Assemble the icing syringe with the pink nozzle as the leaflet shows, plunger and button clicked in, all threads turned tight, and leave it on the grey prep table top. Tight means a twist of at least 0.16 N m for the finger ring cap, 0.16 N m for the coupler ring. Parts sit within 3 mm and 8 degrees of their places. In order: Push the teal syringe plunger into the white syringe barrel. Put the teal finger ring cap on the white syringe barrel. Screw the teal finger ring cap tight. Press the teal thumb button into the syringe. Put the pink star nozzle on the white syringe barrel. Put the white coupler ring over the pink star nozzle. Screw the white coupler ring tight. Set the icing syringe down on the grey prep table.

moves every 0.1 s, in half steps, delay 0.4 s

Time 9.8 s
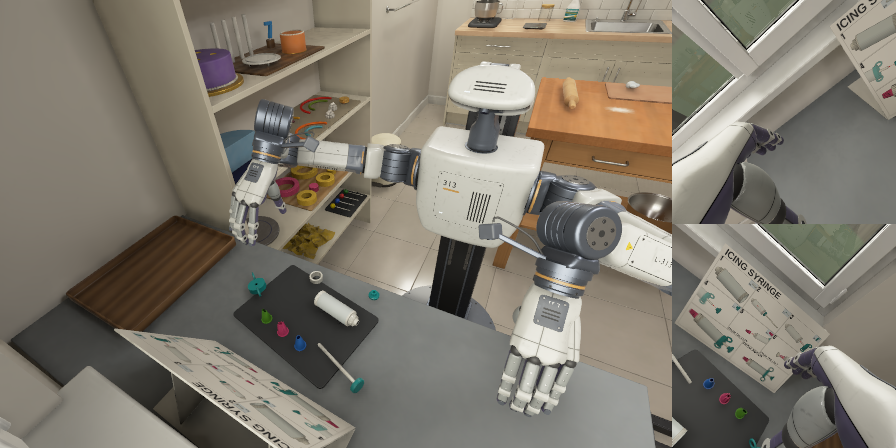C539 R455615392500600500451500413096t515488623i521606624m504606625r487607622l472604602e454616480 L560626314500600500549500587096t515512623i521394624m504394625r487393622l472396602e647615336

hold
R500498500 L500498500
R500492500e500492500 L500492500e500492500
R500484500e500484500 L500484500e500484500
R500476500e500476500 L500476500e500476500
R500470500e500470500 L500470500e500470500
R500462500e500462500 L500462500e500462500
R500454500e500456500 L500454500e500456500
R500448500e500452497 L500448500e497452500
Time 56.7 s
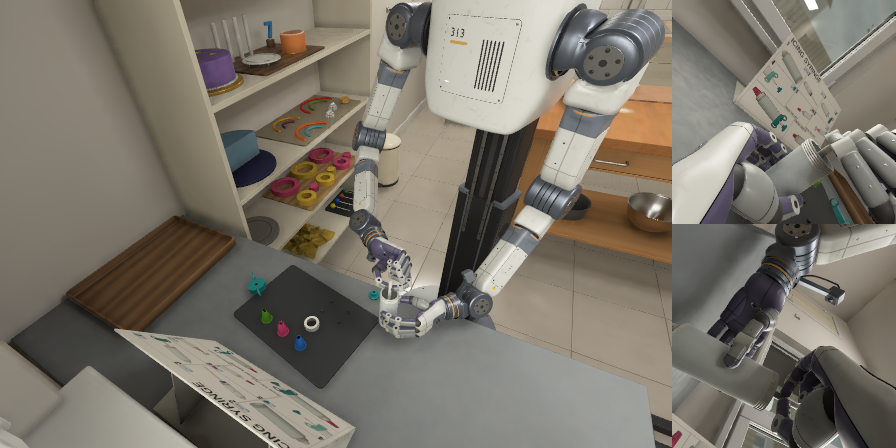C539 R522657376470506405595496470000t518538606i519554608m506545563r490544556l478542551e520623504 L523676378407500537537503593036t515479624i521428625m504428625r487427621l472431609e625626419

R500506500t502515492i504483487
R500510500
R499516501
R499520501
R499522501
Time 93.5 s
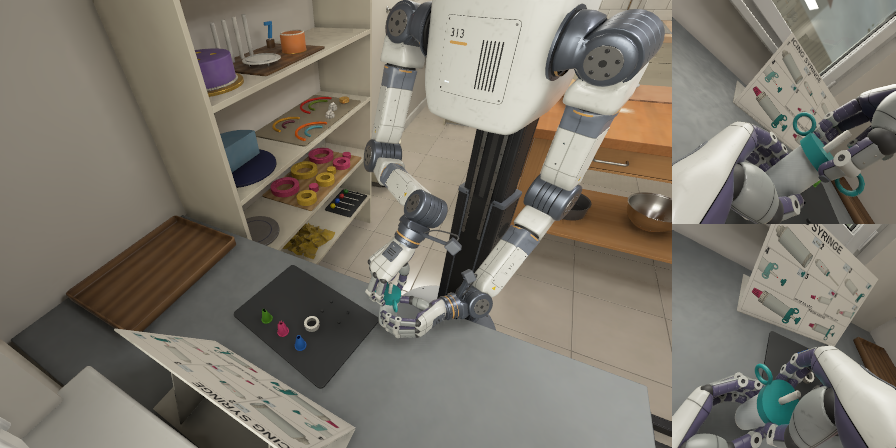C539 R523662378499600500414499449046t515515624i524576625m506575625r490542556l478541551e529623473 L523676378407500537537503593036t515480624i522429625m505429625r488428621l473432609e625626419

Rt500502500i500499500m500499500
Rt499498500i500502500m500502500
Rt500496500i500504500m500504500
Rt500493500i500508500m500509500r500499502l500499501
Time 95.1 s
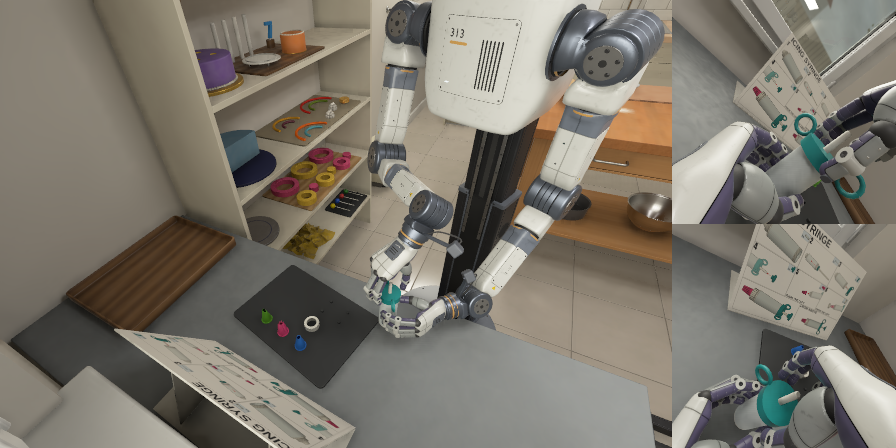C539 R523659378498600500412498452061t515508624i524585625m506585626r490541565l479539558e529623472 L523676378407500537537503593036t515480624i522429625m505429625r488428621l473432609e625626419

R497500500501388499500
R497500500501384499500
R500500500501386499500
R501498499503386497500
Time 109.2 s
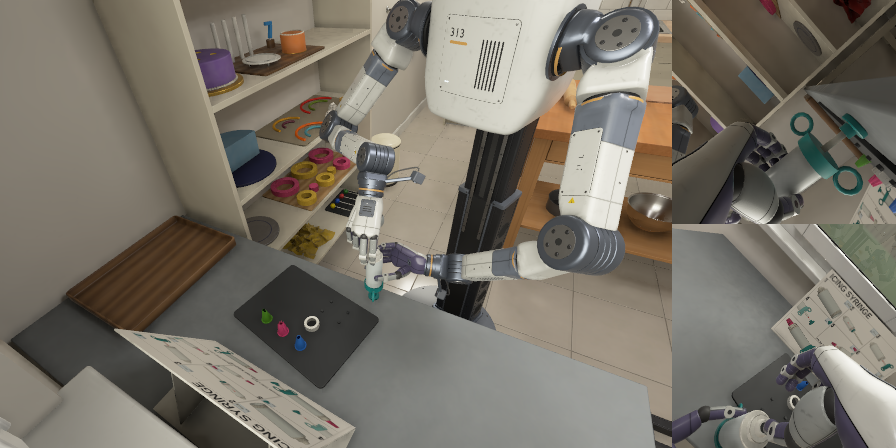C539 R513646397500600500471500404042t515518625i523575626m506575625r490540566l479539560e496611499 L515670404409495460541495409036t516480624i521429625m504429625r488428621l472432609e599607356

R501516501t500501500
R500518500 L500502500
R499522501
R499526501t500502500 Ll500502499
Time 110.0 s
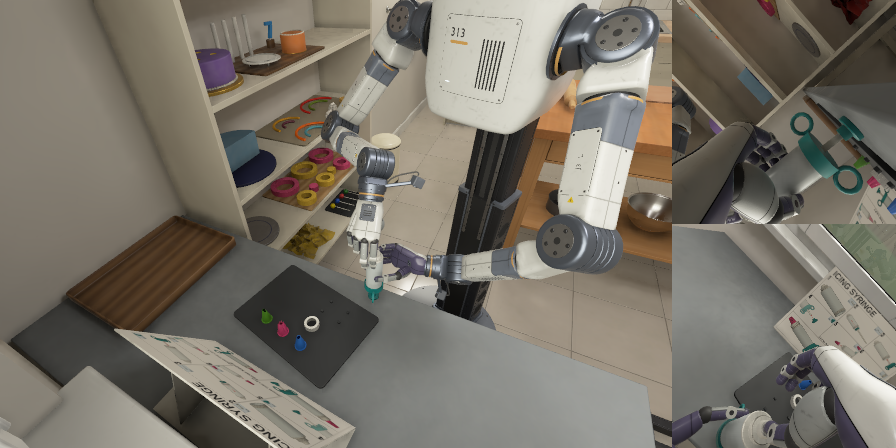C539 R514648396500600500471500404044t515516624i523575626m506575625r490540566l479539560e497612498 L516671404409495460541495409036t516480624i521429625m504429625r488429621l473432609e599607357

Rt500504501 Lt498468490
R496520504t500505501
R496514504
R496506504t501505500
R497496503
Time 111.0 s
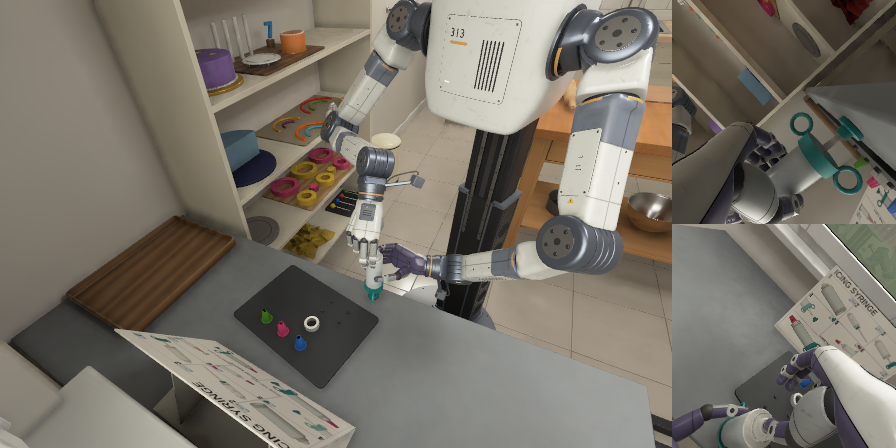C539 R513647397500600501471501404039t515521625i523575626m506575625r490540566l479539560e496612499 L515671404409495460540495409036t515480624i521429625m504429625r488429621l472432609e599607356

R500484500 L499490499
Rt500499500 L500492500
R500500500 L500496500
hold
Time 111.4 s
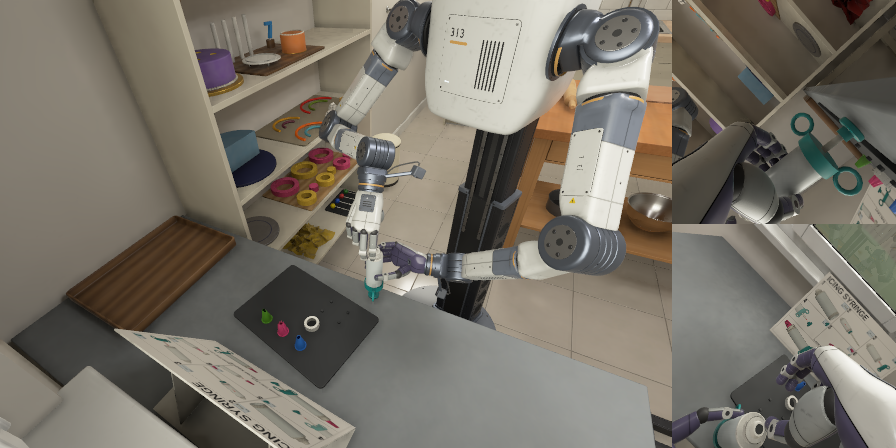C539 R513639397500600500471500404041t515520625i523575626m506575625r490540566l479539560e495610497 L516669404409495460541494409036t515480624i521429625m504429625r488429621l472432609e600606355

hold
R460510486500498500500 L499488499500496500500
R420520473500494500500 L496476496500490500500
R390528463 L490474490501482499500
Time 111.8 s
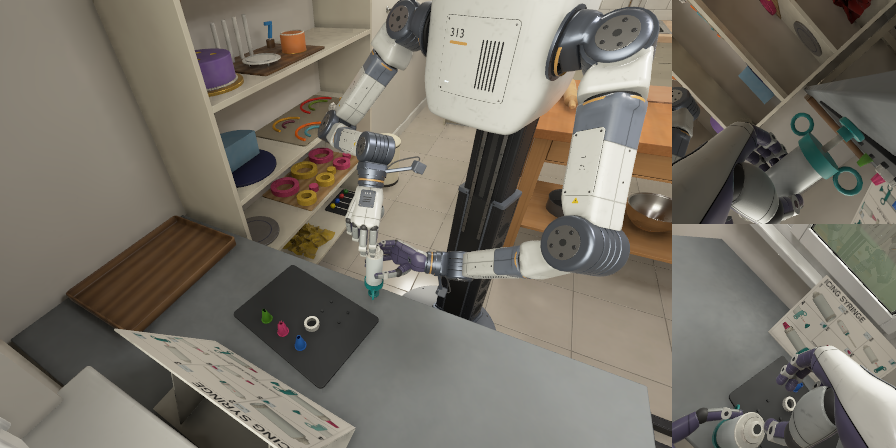C539 R513638397500600500471500404042t515519625i523575626m506575625r490540566l479539560e495610497 L515668404409495460541494409036t515480624i521429625m504429625r488429621l472432609e600606354

R392532463500496500500 L485482484502478496500
R392538463 L481490479502474496500l499501500
R394542465e474478478 L480494475502472496500
R398546466 L478500474500472497500e492514518
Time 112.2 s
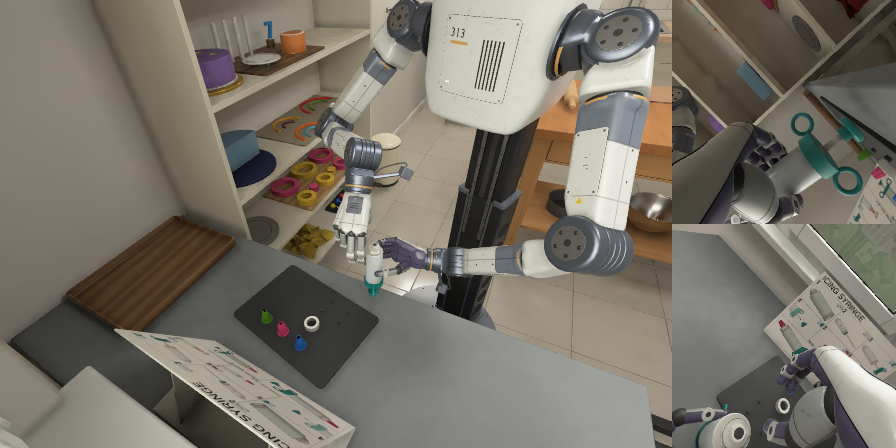C539 R501642392500600500473500404042t515518625i523575626m506575625r490540566l479539560e491607496 L515664402411496454546495411036t515480624i521429625m504429625r488429621l472432609e602606354

R398548466499498501500 L476502471500472497500
R402554465 L473506471500474497500
R405558465 L474506472501474499500
R411568468 L477506475501476501500
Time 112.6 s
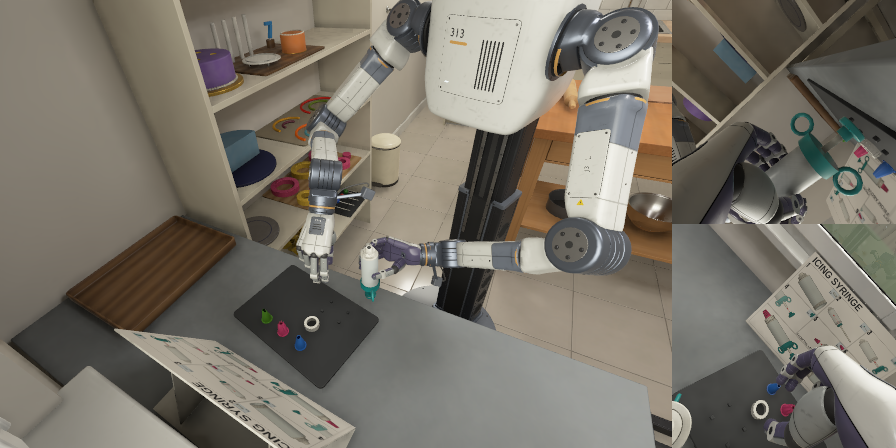C539 R480650385500600500474500403042t515518625i523575626m506575625r490540566l479539560e486603491 L511663397421498438562494421036t515480624i521429625m504429625r488429621l472432609e602608356

R420574473500498500500 L480504481500476503500
R443584479 L481502485498476504500
R467584487499498501500 L483500491498478504500
R487560495 L490498495498486504500
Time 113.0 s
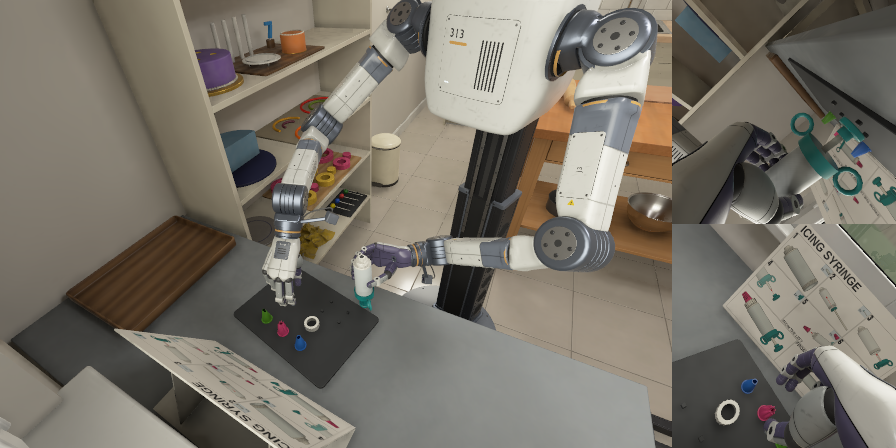C539 R461661378500600500475500403042t515518625i523575626m506575625r490540566l479539560e484600481 L506664391433499425574494434036t515480624i521429625m504429625r488429621l472432609e600611361

L497498497
R503504500
hold
hold
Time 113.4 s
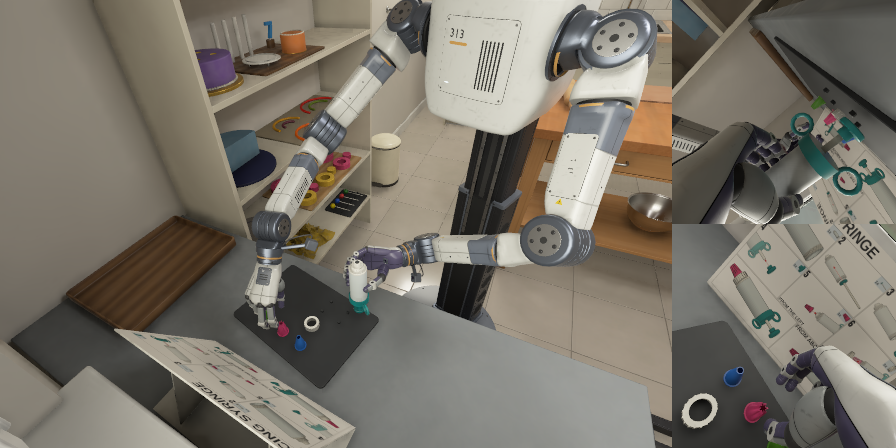C539 R452676375500600500477500403042t515518625i523575626m506575625r490540566l479539560e488600469 L504665388445497417583495445036t515480624i521429625m504429625r488429621l472432609e598615368

hold
hold
R501500499
hold
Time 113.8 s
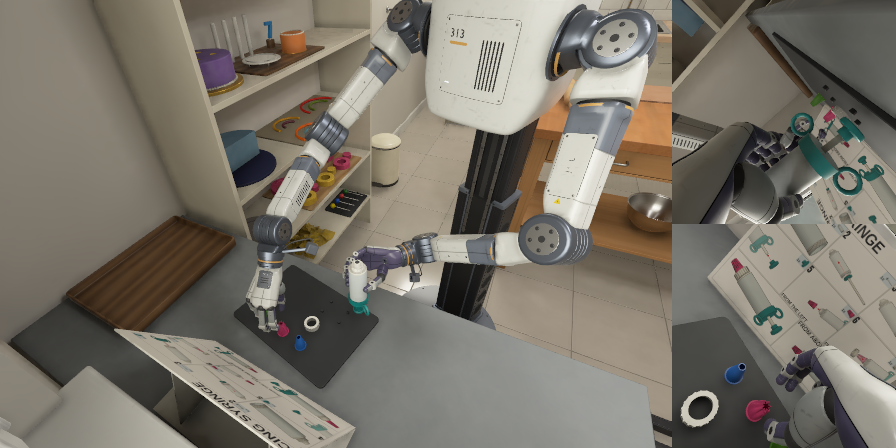C539 R452677375500600500476500403042t515518625i523575626m506575625r490540566l479539560e488601469 L504664388445496417583495445036t515480624i521429625m504429625r488429621l472432609e598615368

hold
hold
R501524501
R504546502
R506552503
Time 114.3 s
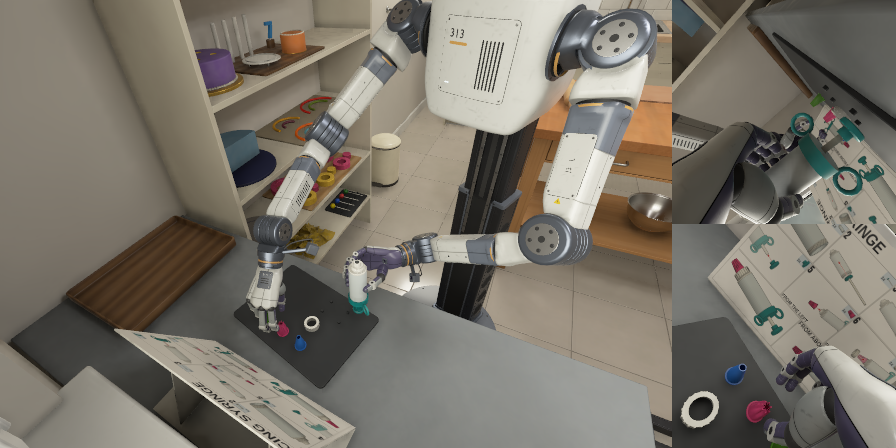C539 R452677375500600500477500403042t515518625i523575626m506575625r490540566l479539560e488601469 L504664388445496417583495445036t515480624i521429625m504429625r488429621l472432609e598615368

R501540501
R499534501
R499530499
R499518499
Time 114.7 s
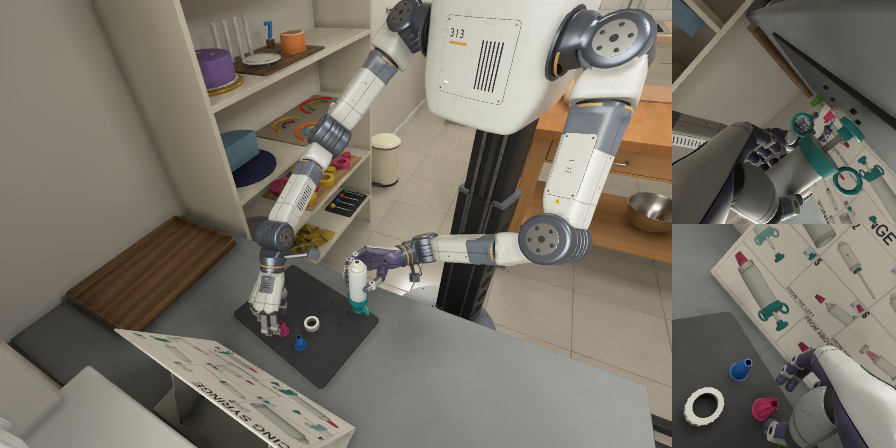C539 R453683375500600500477500403042t515518625i523575626m506575625r490540566l479539560e491602466 L504664388445496417583495445036t515480624i521429625m504429625r488429621l472432609e598615368

hold
hold
hold
hold
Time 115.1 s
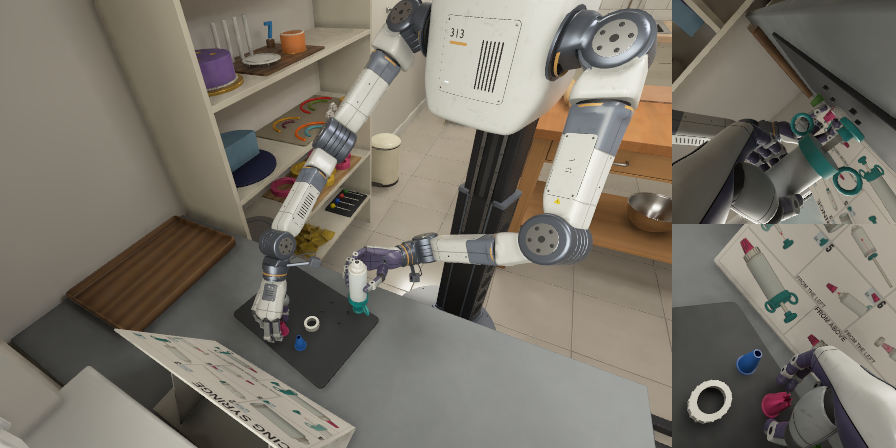C539 R453689375500600500477500403042t515518625i523575626m506575625r490540566l479539560e494602460 L504664388445496417583495445036t515480624i521429625m504429625r488429621l472432609e598615368

Lt498468490i500517496r500505499l501501500
R501500501
R500500503
hold
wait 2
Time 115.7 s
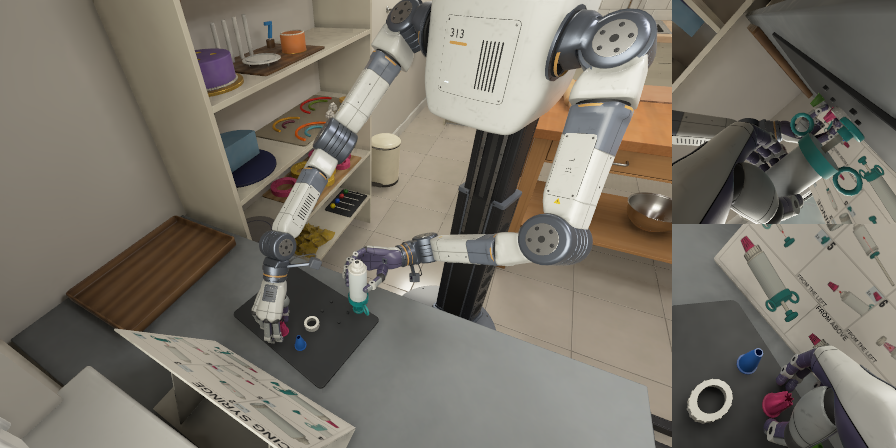C539 R453689375500600500477500403042t515518625i523575626m506575625r490540566l479539560e494602460 L504664388445496417583495445036t515480624i521429625m504429625r488429621l472432609e598615368

Rt500506500i500494500m500495500
hold
Ri500494500m500495500
Rt500505500i500494500m500495500
Rt500504500i500494500m500495500
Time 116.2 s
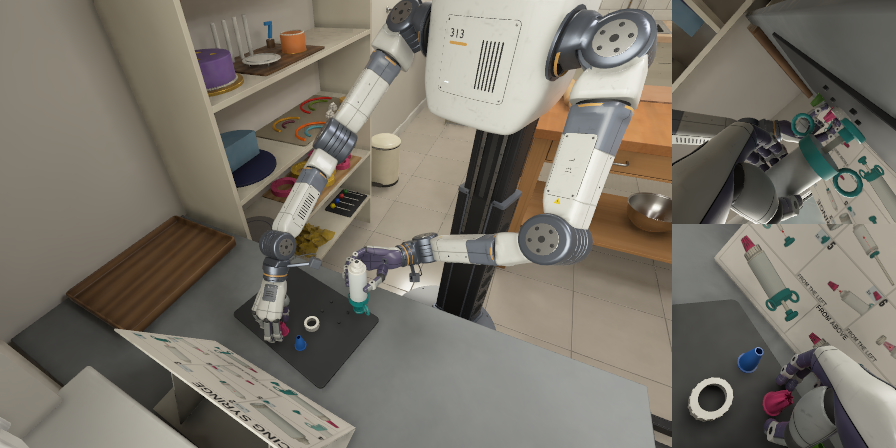C539 R453689376500600500477500403042t515518625i523575626m506575625r490540566l479539560e494602461 L504664388445496417583495445036t514480624i521429625m504429625r487428621l472431609e598615368

Rt500505500i500494500m500495500
Rt500505500i500494500m500495500
Rt499505500i500494500m500495500 Lt500468490l499502500
Rt499500500i500499500m500495500
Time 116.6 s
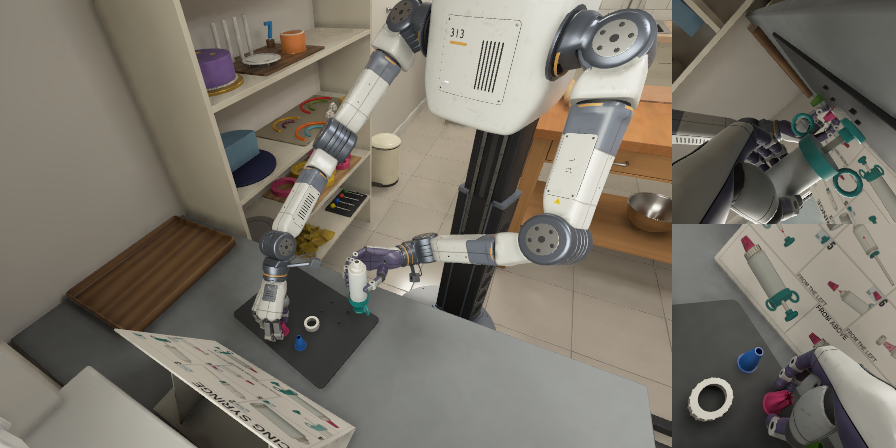C539 R453689376500600500477500403028t515525625i523567626m506568626r490540566l479539560e494602461 L504664388445496417583495445036t514480624i521429625m504429625r487428621l472431609e598615368

Rm500495499
Ri500500499m500494500
Rt501505499i500496499m500499500
Rt501511498i500494499m500499499r500500498l500500499
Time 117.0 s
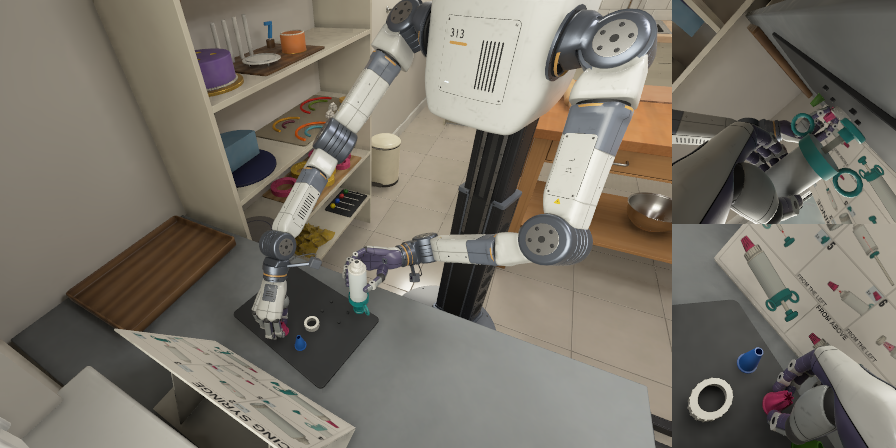C539 R453689376500600500477500403019t515529625i524562626m506563626r490540566l479539560e494602461 L504664388445496417583495445036t514480624i521429625m504429625r487428621l472431609e598615368

Rt501515496i499493498m500497497r500500497l500500497
R500484500t501512497i499495499m500497498l501500497
R501456499t501509498r500500497
R507424502t502508498r500500497l501501498
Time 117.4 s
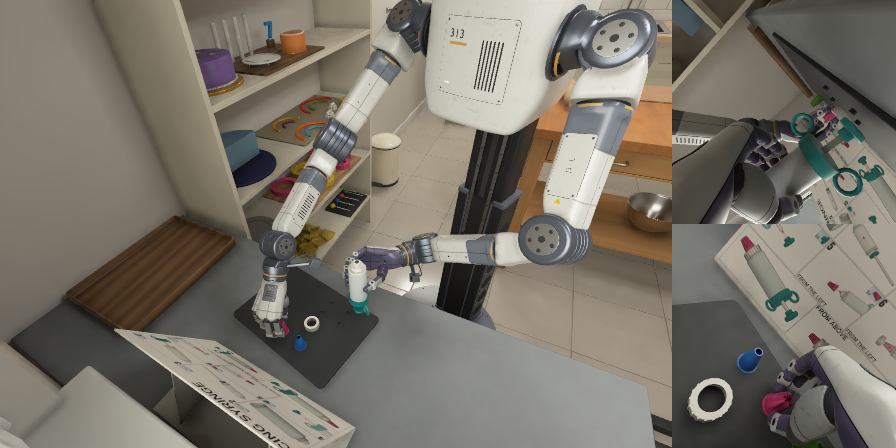C539 R453689376500600500477500403018t515527625i524562625m506559626r490540566l479539560e494602461 L504664388445496417583495445036t514480624i521429625m504429625r487428621l472432609e598615368

R521406505i499494498l500500498e460490572
R539398510r500500497l500500498
R560404512500500497500t502509498i499493498r500500497l500500498
R574412516t502511497m500496498l500501498
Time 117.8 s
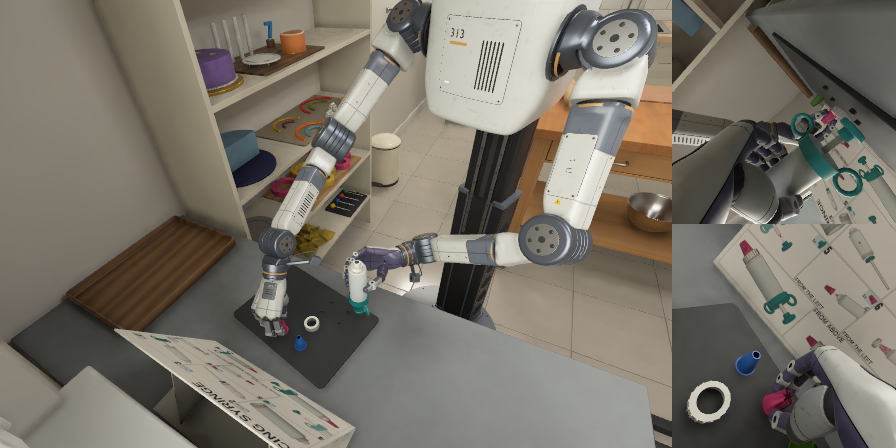C539 R453684375500600500477500403016t514530625i524561626m506560625r490540563l479539557e490602468 L504664388445496417583495445036t514480624i521429625m504429625r487428621l472432609e598615368

R580416516r500501498l500501498
R581418517499500499500r499501498l500501498
R584420517
R583424519i498493497r499501499
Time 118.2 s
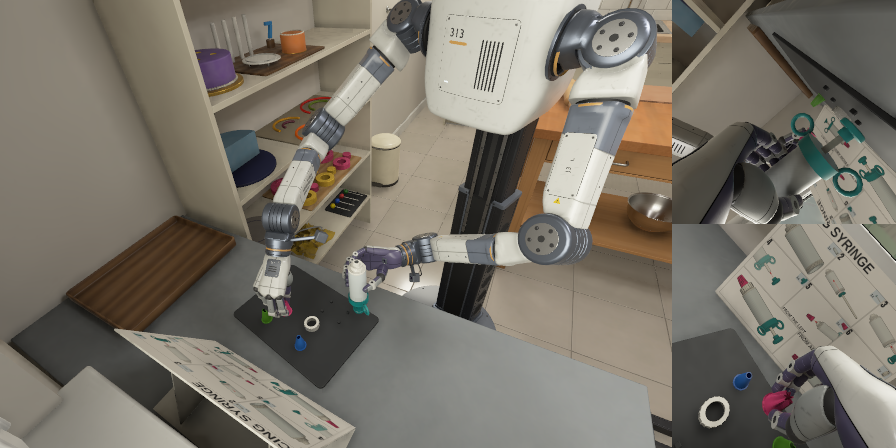C539 R460667377499600499476499403016t514530625i524561626m506560625r491540560l479540554e485601479 L504664388445496417583495445036t514480624i521429625m504429625r487428621l472432609e598614368

R586424519
R587428520r500501499l500501499
R591428519501500499500
R586456519
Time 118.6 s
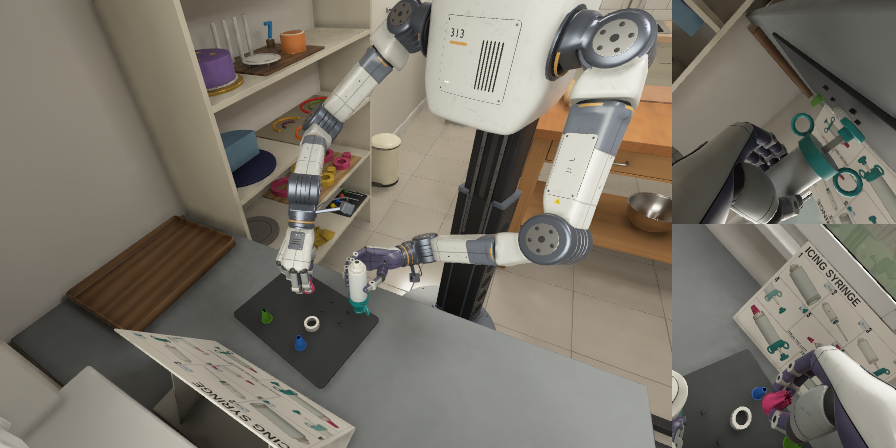C539 R476650381500600499476499403015t515530625i525561626m506560625r490541557l479541552e484601488 L504664388445496417583495445036t514480624i521429625m504429625r487428621l472432609e598615368

R576498517500500497500m500496499r500502499 Lt501468490r500505498l500501500
R552524512
R527520505500500500500t502509498i499493498m500497499
R506506500t502508498i499494499
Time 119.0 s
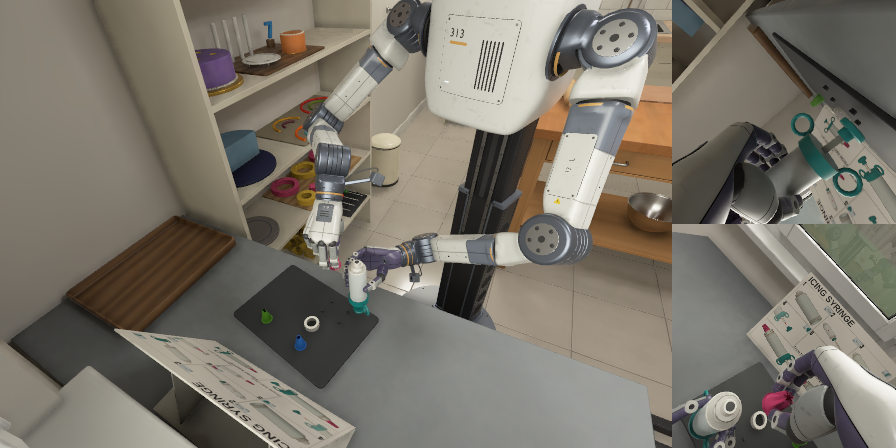C539 R493636385500600498476498403015t515530625i524561625m506560625r490541556l478542551e485602490 L504664388445496417583495445036t514480624i521429625m504429625r487428621l472432609e598615368

Rr500500501l500500501
hold
Rt501508498m500498499r500499501
R499506501497500497500
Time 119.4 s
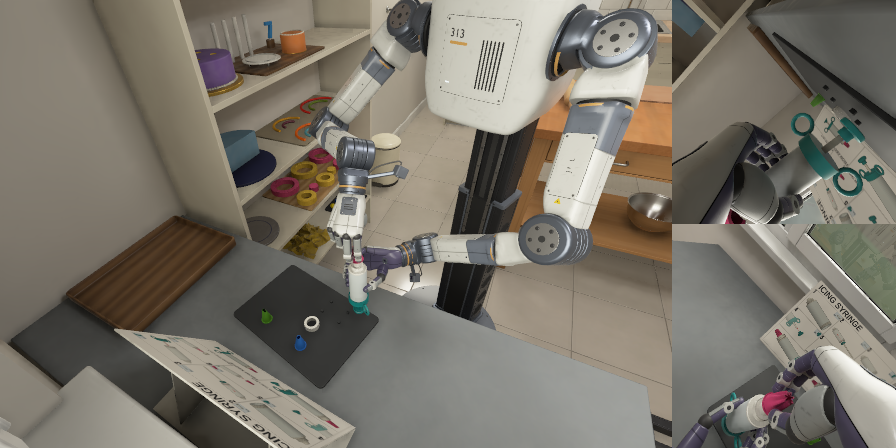C539 R504637388500600498475498403015t515530625i524561625m506560625r490543556l478542551e489606491 L504664388445496417583495445036t515480624i521429625m504429625r487428621l472431609e598615368

R498512504496500496500
R497516506
R497512503497500500500
R499510499
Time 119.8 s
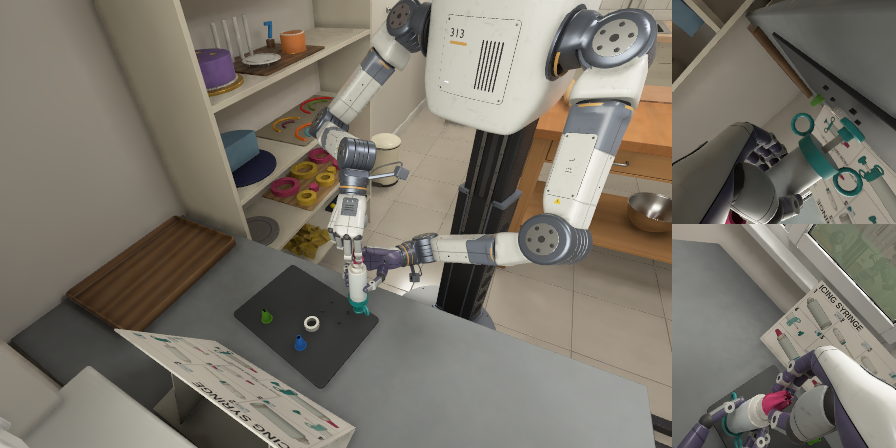C539 R504637388500600498475498403016t515530625i524561626m506560625r490543557l478542552e489606491 L504664388445496417583495445036t515480624i521429625m504429625r487428621l472431609e598615368

R501510499
R501510499
R500510500
hold
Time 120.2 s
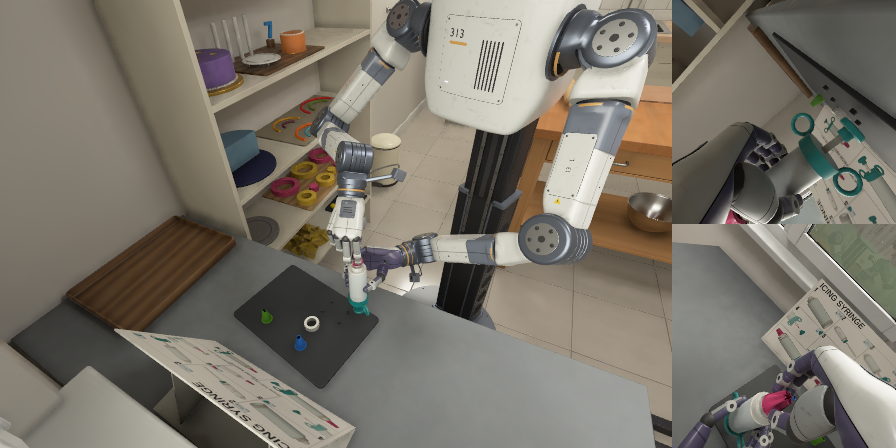C539 R503639388502600496475497403016t515530625i524561626m506560625r490542557l478542552e489606493 L504664388445496417583495445036t515480624i521429625m504429625r487428621l472431609e598615368

hold
hold
Rt501504499i499497499m500499500
Rt501500500i500499500m500499500
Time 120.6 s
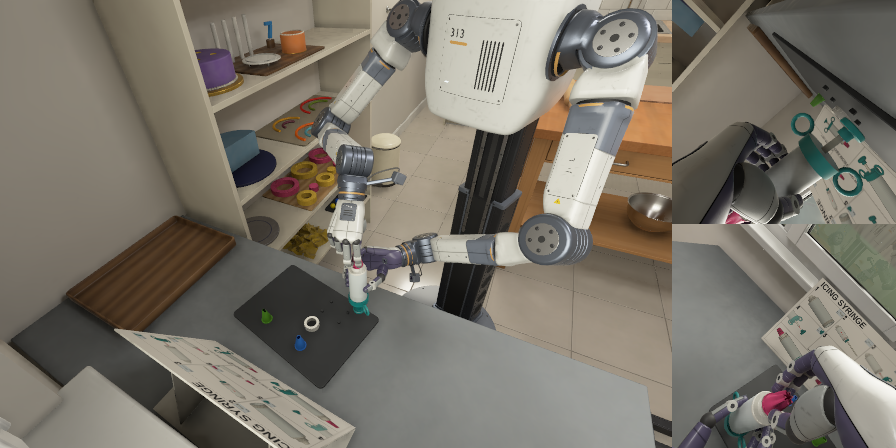C539 R503641388502600496475496403016t515530625i524561626m506560625r490542557l478542552e490607494 L504665388445496417583495445036t515480624i521429625m504429625r487428621l472431609e598615368

Rt500498500i500502500m500502500
Rt500496500i500504500m500505500
Rt500490500i500511499m500512500r500500502l500500501
Rt500481500i500520499m500520500l501498504
Rt500486500i499517499r500498506
Rt500492500i499510500m500510500r500499504l500499502
Rr500500504l501499503
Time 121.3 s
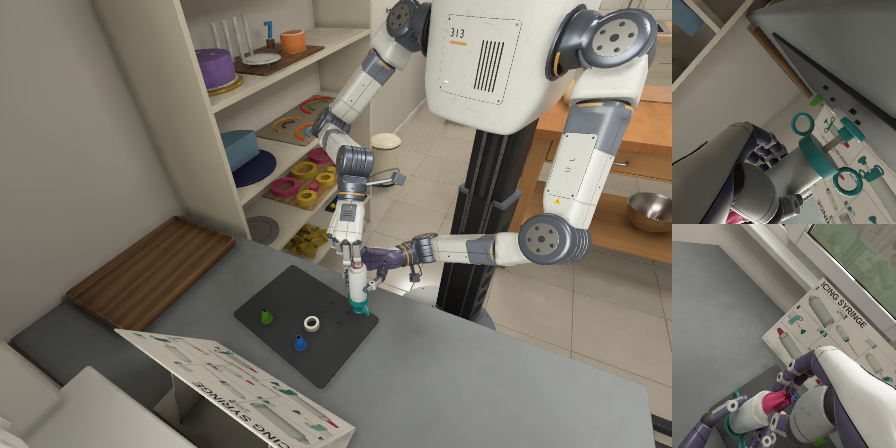C539 R503641388502600496475496403025t515525625i524565626m506565625r490542557l478542552e490607494 L504664388445496417583495445036t515480624i521429625m504429625r487428621l472431609e598615368

Rr500500502l501499503
Rr500500502
Rr500500502l500500502
Rr500500502
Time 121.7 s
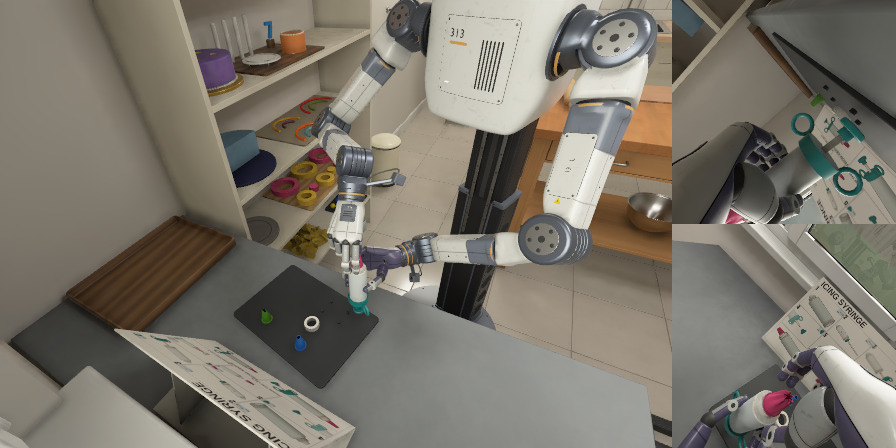C539 R503641388502600496475496403055t515512625i524582625m506581625r490541562l478540556e490607494 L504664388445496417583495445036t515480624i521429625m504429625r487428621l472431609e598615368

Rl500500501
R500484500r500499501e490492498
R500458500e483484494
R493450501500494500500
R483470502503482500500
R469514502503476500500
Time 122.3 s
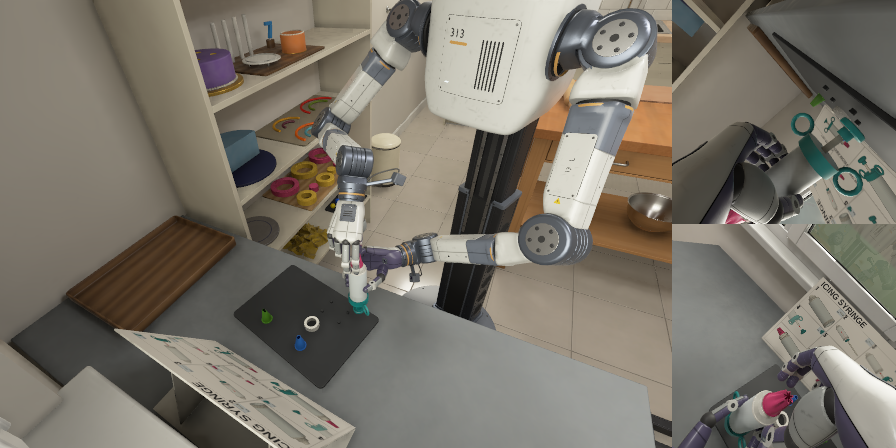C539 R503641388502600496475496403055t515512625i524582626m506581625r490541566l479539559e490607494 L504664388445496417583495445036t515480624i521429625m504429625r487428621l472431609e598615368

R456560497501476501500
R447592492501478501500
R440598488501480501500
R431590482501480501500
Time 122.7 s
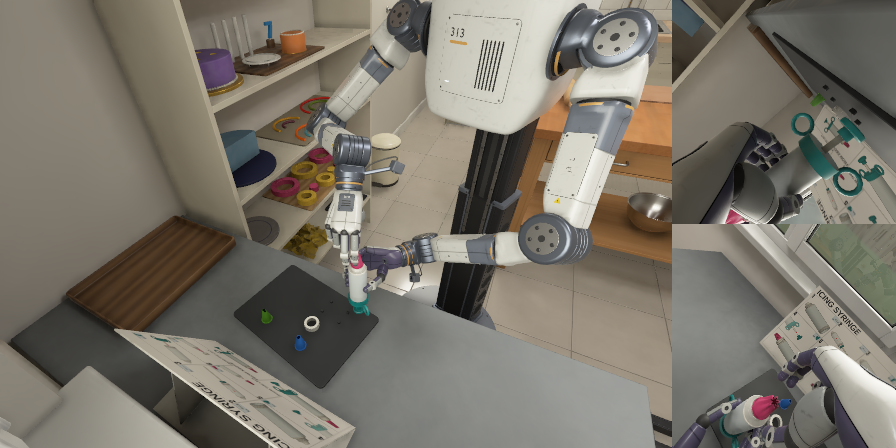C539 R501634388502600497483497402055t515512625i524582626m506581625r490540566l479539559e485602494 L504664388445496417583496445036t515480624i521429625m504429625r487428621l472432609e598614368

R426584476501480501500
R419578471500478503500 Li499517495m500507498r501504499
R419574469500474503500
R432576473500476503500
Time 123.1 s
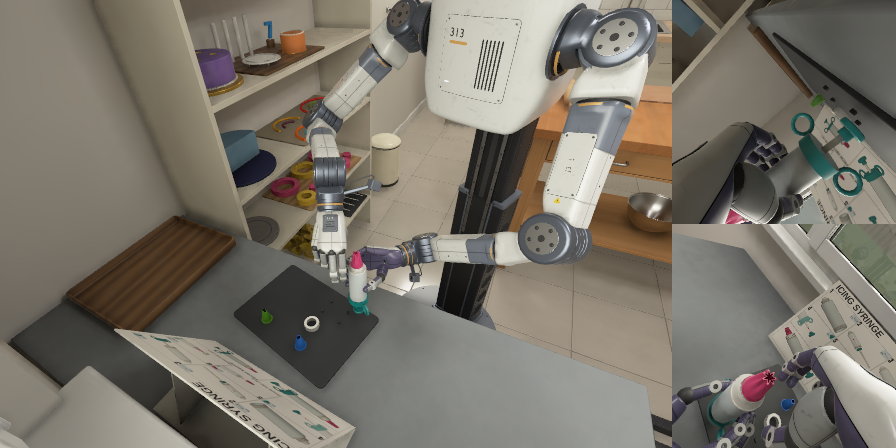C539 R490651386502600498498498400055t515512625i524582626m506581625r490540566l479539559e484601493 L504664388445496417583495445036t515480624i521429625m504429625r487428621l472431609e598614368

R461586484500480503500
R486574494500488503500
R497542500
hold
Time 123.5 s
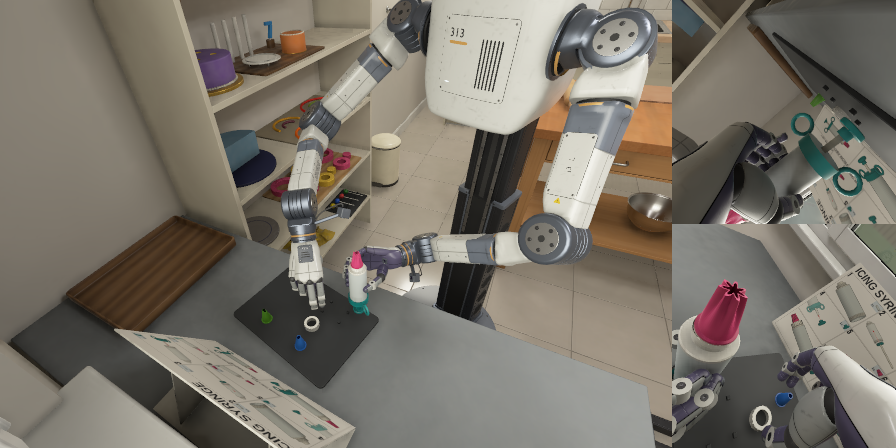C539 R477665381501600499512499401055t515512625i524582626m506581625r490540566l479539559e483599484 L504664388445496417583495445036t515480624i521429625m504429625r488428621l472432609e598614368

hold
hold
R504524502501500499500
R506544500
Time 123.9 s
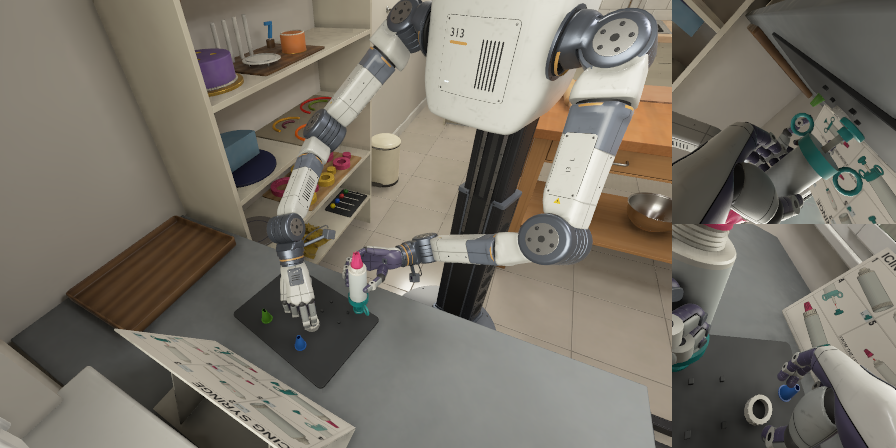C539 R471678379500600500521500402055t515512625i524582626m506581625r490540566l479539559e487601475 L504664388445496417583496445036t515480624i521429625m504429625r488428621l472432609e598614368

R506552500501498499500
R500540500
R500532500
R500528500
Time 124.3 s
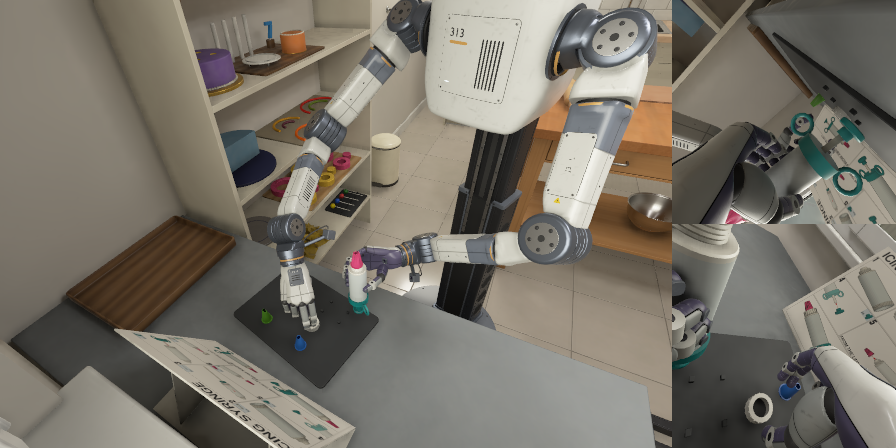C539 R471679379500600500521500402055t515512625i524582626m506581625r490540566l479539559e487601475 L504664388445496417583495445036t515480624i521429625m504429625r488428621l472432609e598614368

R500520500
R500508500
hold
hold
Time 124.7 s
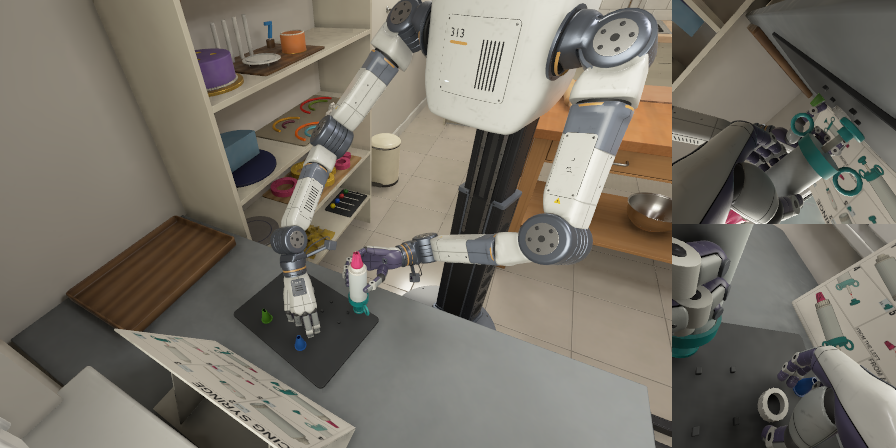C539 R472688379501600500522500402055t515512625i524582626m506581625r490540566l479539559e492604469 L504664388445496417583495445036t515480624i521429625m504429625r488428621l472432609e598614368

hold
Rt500504500i500495500m500495500
hold
Rt500505500i500495500m500495500
Rt500505500i500495500m500495500
Ri500495500m500495500
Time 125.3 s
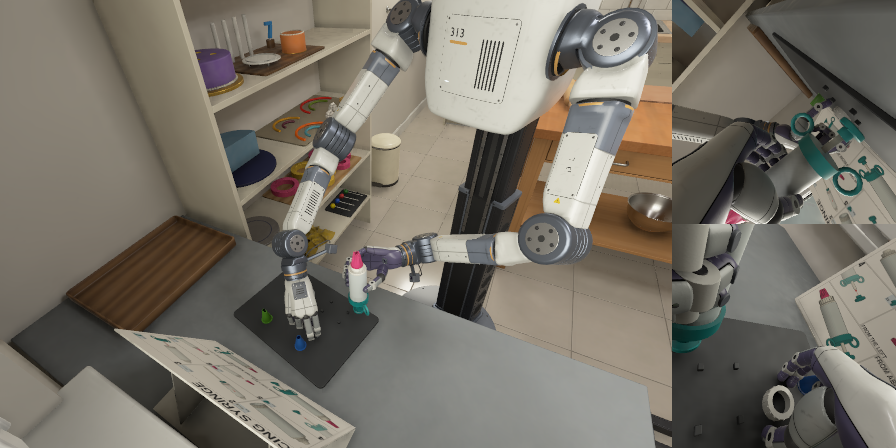C539 R472691379500600500522500402055t515512625i524582626m506581625r490540566l479539559e493604468 L504664388445496417583495445036t515480624i521429625m504429625r488428621l472432609e598614368

Rt500505500i500494500m500495500
Rt500505500i500494500m500495500
Rt500506500i500494500m500495500
Rt500501500i500494500m500495500
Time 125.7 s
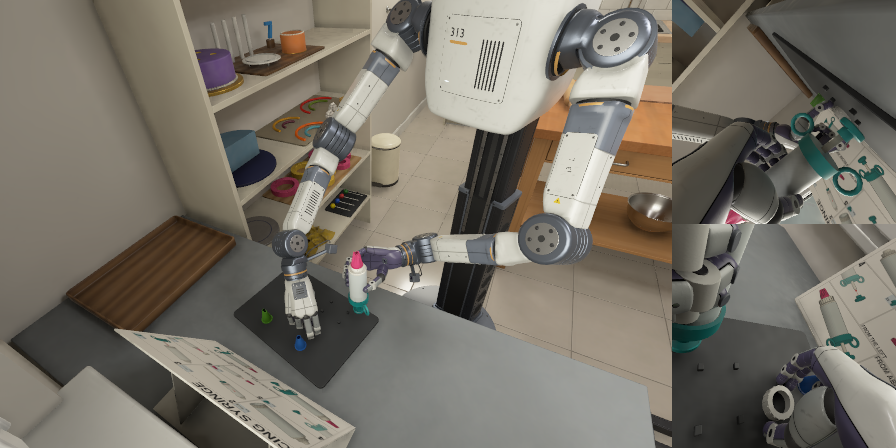C539 R472691379500600500522500402044t515516625i524576626m506575625r490540566l479539559e493604468 L504664388445496417583495445036t515480624i521429625m504429625r488428621l472432609e598614368

Rt501506498i500498499m500498499
Rt501514497i499495498m500496498r500500497l500500498
Rt502521495i499494498m500494497
R500486500i499492498m500493497r500500497l501500497
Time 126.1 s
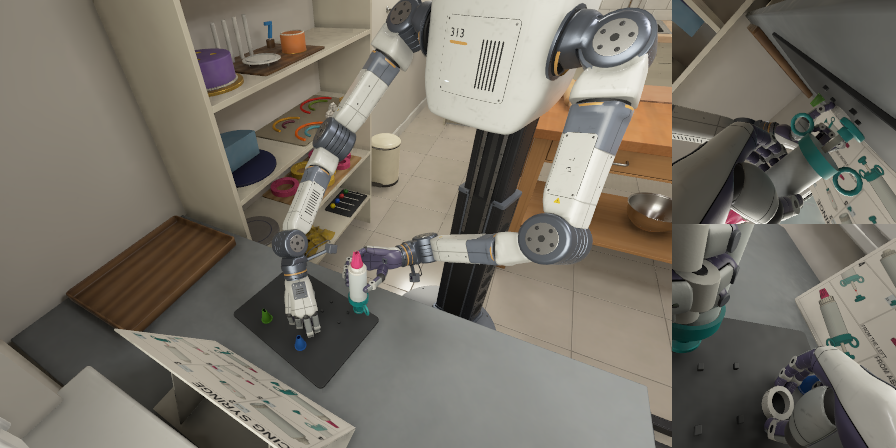C539 R472691379500600500522500402035t515520625i524570626m506570626r490540566l479539559e493604468 L504664388445496417583495445036t515480624i521429625m504429625r488428621l472432609e598614368

R501458499500496503500i499491498m499492497r500500497l501501497
R504426496498478510500i499490498r500500497
R510404490495452518500r500500497l500500498e454466529
R519394488492436527500r500500497l500500498
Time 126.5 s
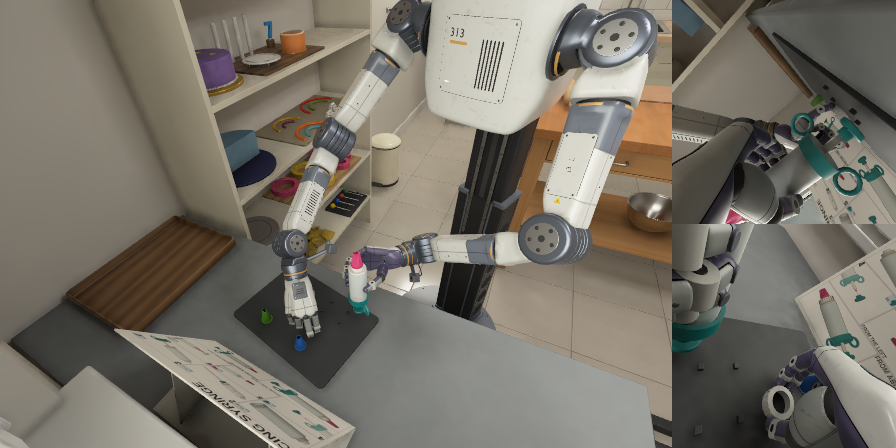C539 R472691379500600500522500402032t515522624i524569625m506569625r490540564l479539558e493604468 L504664388445496417583495445036t515480624i521429625m504429625r488428621l472432609e598614368

R529394487487434533500
R537394490482436533500r500501497l500501498
R541396495480438529500
R545400502484438518500
